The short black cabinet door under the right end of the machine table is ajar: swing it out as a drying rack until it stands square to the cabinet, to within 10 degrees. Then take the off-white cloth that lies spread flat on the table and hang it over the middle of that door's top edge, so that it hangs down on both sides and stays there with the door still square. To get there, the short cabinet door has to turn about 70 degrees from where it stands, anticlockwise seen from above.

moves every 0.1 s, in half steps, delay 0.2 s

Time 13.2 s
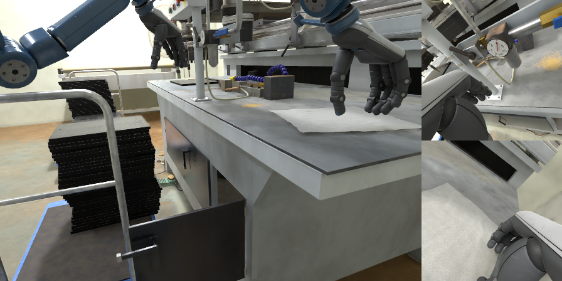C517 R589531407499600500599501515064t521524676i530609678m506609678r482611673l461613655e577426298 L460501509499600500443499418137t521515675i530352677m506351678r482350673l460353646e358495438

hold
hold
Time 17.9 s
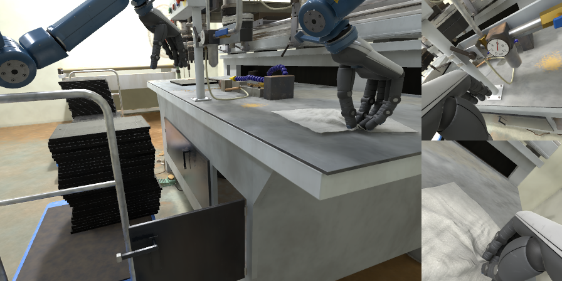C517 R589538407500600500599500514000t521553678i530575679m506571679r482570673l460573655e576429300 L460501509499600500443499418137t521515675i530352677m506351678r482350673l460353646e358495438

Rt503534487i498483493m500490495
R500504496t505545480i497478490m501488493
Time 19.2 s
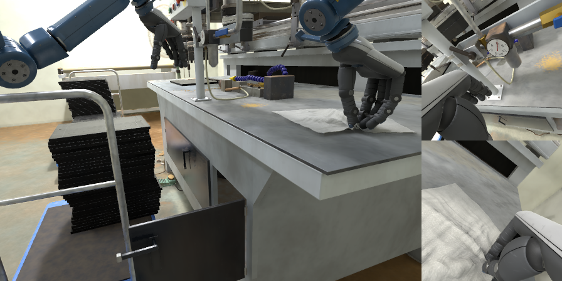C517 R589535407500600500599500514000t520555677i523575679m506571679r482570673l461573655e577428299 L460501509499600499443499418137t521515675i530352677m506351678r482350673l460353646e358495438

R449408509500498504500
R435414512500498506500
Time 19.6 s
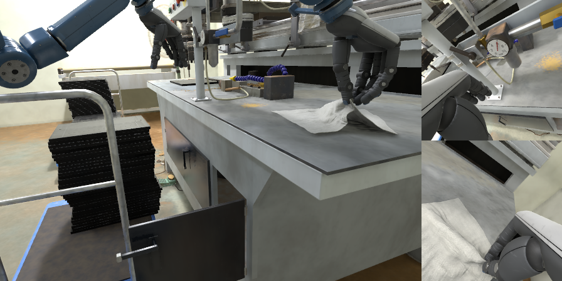C517 R581518408499600501599501515000t520556677i524575679m506571679r482570673l460573655e578421298 L460501509499600500443499418137t521515675i530352677m506351678r482350673l460353646e358495437

R405444520498496506500
R401452518498496508500e495484550
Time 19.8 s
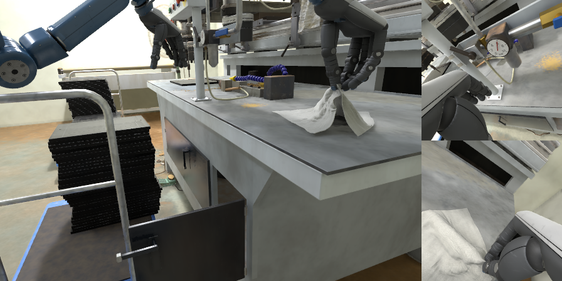C517 R572510410497600501599503517000t520556677i524575679m506571679r482570673l460573655e578419301 L460501509499600500443499418137t521515675i530352677m506351678r482350673l460353646e358495438

R397460518498496508500
R397464518498496506500
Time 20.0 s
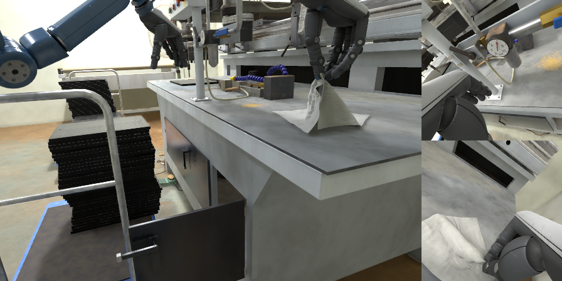C517 R562505412495600500598505518000t520556677i524575679m506571679r482570673l460573655e577418305 L460501509499600499443499418137t521515675i530352677m506351678r482350673l460353646e358495438

R393470520498496506500
R393472522498496508500
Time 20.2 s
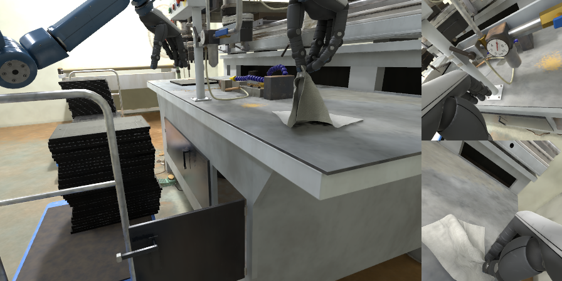C517 R552501414493600500598507519000t520556677i524575679m506571679r482570673l460573655e577417310 L460501509499600500443499418137t521515675i530352677m506351678r482350673l460353646e358495438

R393476520498496508500
R393480520500496506500
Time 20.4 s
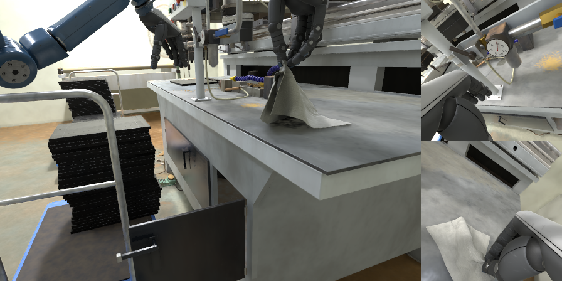C517 R541498417491600500598509520000t520556677i524575679m506571679r482570673l461573655e575417317 L460501509499600500443499418137t521515675i530352677m506351678r482350673l460353646e358495438

R391484520
R391488518498498504500
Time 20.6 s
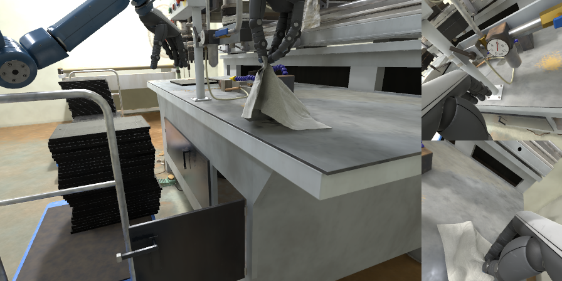C517 R529496419489599499597511521000t520556677i524575679m506571679r482570673l461573655e573417325 L460501509499600500443499418137t521515675i530352677m506351678r482350673l460353646e358495438

R391492518498498504500e463488588
R391498518500498504500e457470592
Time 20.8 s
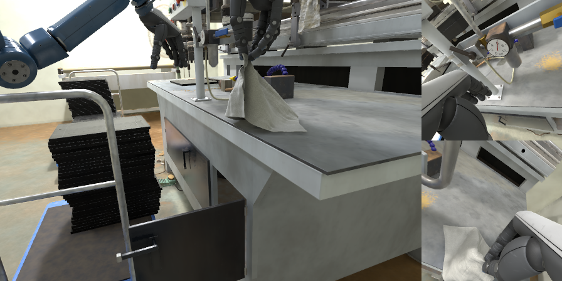C517 R518494421488599499597512522000t520556677i524575679m506571679r482570673l461573655e569418334 L460501509499600500443499418137t521515675i530352677m506351678r482350673l460353646e358495438

R393508520500498504500e450456595
R397520518e447482589
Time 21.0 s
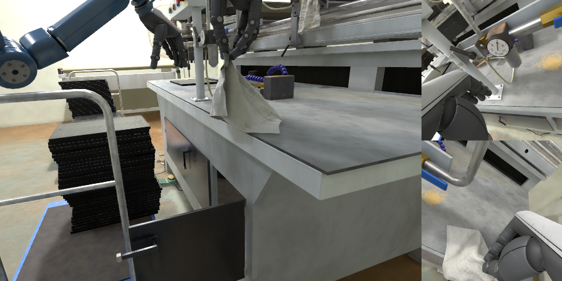C517 R506494423487599499597513522000t520556677i524575679m506571679r482570673l461573655e565415343 L460501509499600500443499418137t521515675i530352677m506351678r482350673l460353646e358494437

R405538518e445518579
R417556517
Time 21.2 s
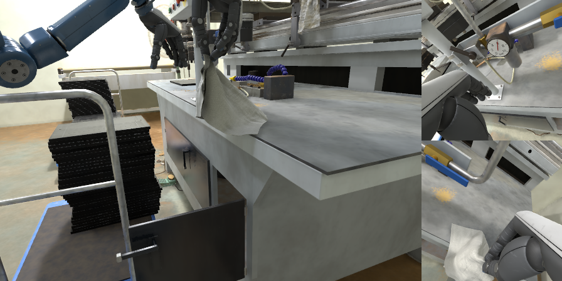C517 R495495426486599499596513523000t520556677i524575679m506571679r482570673l461573655e559412354 L460501509499600500443499418137t521515675i530352677m506351678r482350673l460353646e358495438

R439574512
R459578510
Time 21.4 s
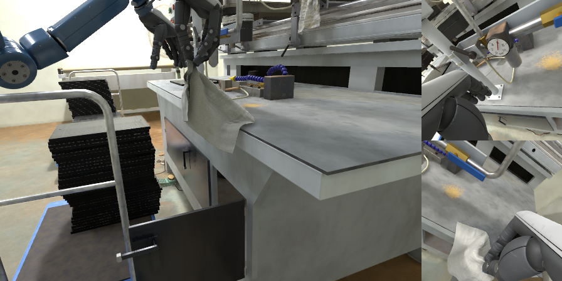C517 R485500428486599498596514523000t520556677i524575679m506571679r482570673l461573655e553416361 L460501509499600500443499418137t521515675i530352677m506351678r482350673l460353646e358495438

R480566507
R492546504
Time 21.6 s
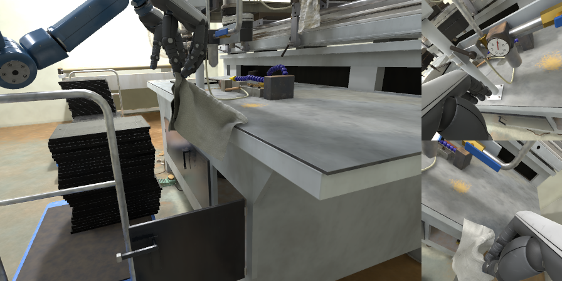C517 R479509430486599498596514523000t520556677i524575679m506571679r482570673l461573655e549422365 L460501509499600499443499418137t521515675i530352677m506351678r482350673l460353646e358495438

R502522498
hold
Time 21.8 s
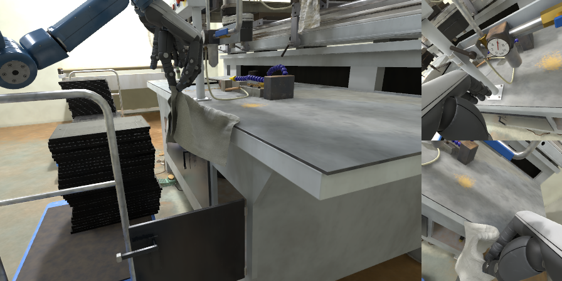C517 R477515431486599498596514523000t520556677i524575679m506571679r482570673l461573655e547425367 L460501509499600499443499418137t521515675i530352677m506351678r482350673l460353646e358495438

hold
R500498498
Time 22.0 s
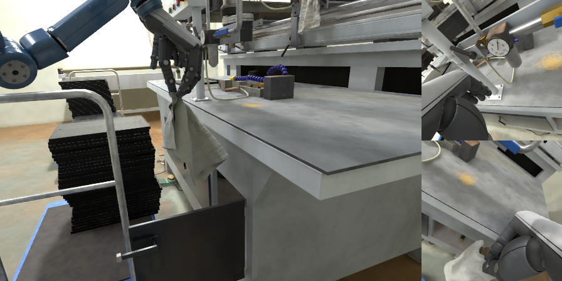C517 R477517431486599498596514523000t520556677i524575679m506571679r482570673l461573655e547425366 L460501509499600499443499418137t521515675i530352677m506351678r482350673l460353646e358495438

hold
hold
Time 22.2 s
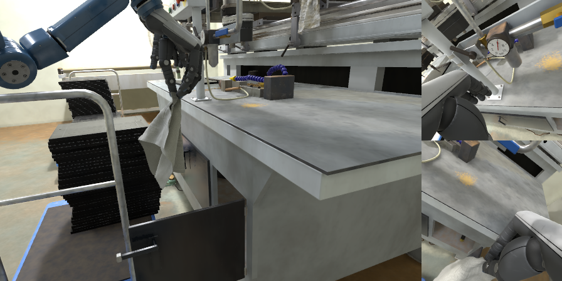C517 R477517431486599498596514523000t520556677i524575679m506571679r482570673l461573655e547425366 L460501509500600499443499418137t521515675i530352677m506351678r482350673l460353646e358495438

hold
R502498496
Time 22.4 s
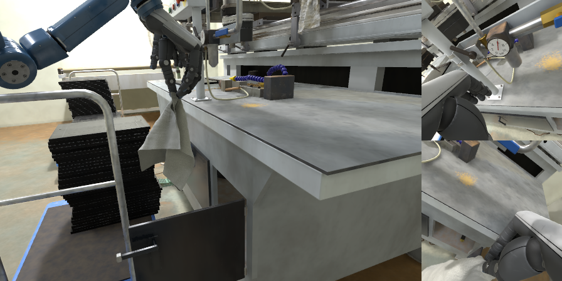C517 R477517431486599498596514523000t520556677i524575679m506571679r482570673l461573655e547425366 L460501509500600499443499418137t521515675i530352677m506351678r482350673l460353646e358495438

hold
hold
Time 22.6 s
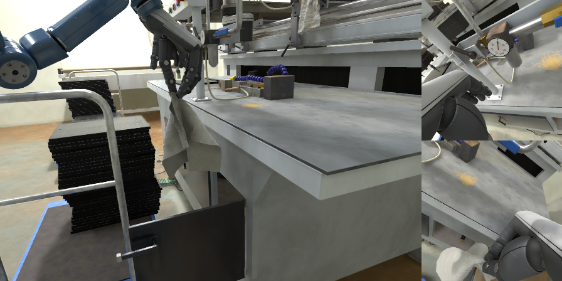C517 R477517431486599498596514523000t520556677i524575679m506571679r482570673l461573655e547425366 L460501509500600499443499418137t521515675i530352677m506351678r482350673l460353646e358495438

hold
hold
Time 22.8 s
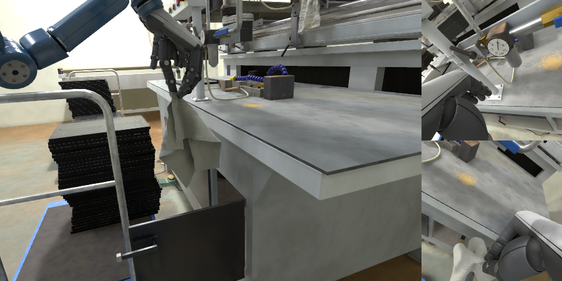C517 R477517431486599498596514523000t520556677i524575679m506571679r482570673l461573655e547425366 L460501509500600499443499418137t521515675i530352677m506351678r482350673l460353646e358495438

hold
R502520498
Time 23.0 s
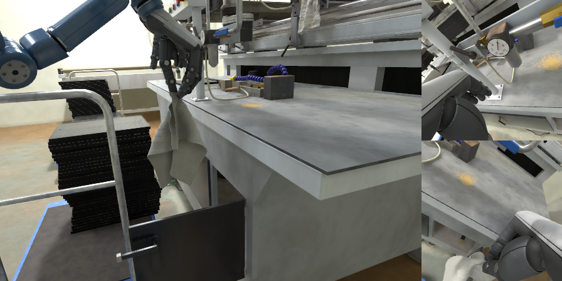C517 R477517431486599498596514523000t520556677i524575679m506571679r482570673l461573655e547425366 L460501509500600499443499418137t521515675i530352677m506351678r482350673l460353646e358495438

R502546500
R502572498
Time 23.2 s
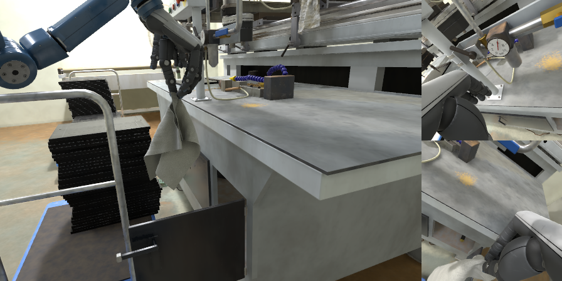C517 R477518431486599499596514523000t520556677i524575679m506571679r482570673l461573655e547426366 L460501509500600499443499418137t521515675i530352677m506351678r482350673l460353646e358495438

R504586500
R504596498500502500500
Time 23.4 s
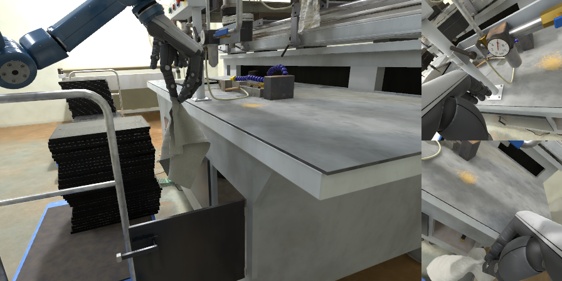C517 R477524431486599498596514523000t520556677i524575679m506571679r482570673l461573655e546430366 L460501509500600499443499418137t521515675i530352677m506351678r482350673l460353646e358495438

R506600494
R509600490500500500500
